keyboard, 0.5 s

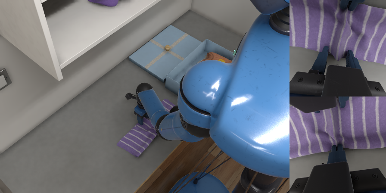R 101 1314 807, -25 94 22, 64 -1 77, 2. L 16 1314 876, 0 100 0, -64 0 -77, 46. Base. Camera 1333, 1 79 61, 100 -1 0

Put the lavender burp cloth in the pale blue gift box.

R> x2 L> f4
